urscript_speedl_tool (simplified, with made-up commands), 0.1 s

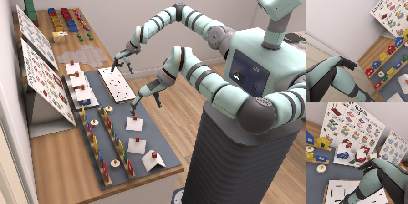R -96 677 1124, 7 98 -17, -98 10 19, 61, tips 13 -11 103, 13 89 104, 5 37 62. L 22 566 711, 0 100 0, 91 0 42, 81, tips 13 10 103, 18 -89 104, 3 -90 105. Base. Camera 849, 5 60 80, 100 -8 0

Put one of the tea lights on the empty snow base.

right: speedl(in_tool([0.127, 0.053, 0.074, -0.24, 0.22, 1.05]), a=5)
right: rq_move(63)
right: set_thumb([0.000, 0.000, 0.000])
right: set_index([0.000, 0.000, 0.000])
right: set_middle([0.000, 0.000, 0.000])
left: speedl(in_tool([0.000, 0.000, 0.000, 0.00, 0.00, 0.00]), a=5)
left: rq_move(0)
left: set_thumb([0.000, 0.000, 0.000])
left: set_index([0.000, 0.000, 0.000])
left: set_middle([0.000, 0.000, 0.000])
set_base([0.000, 0.000, 0.00])
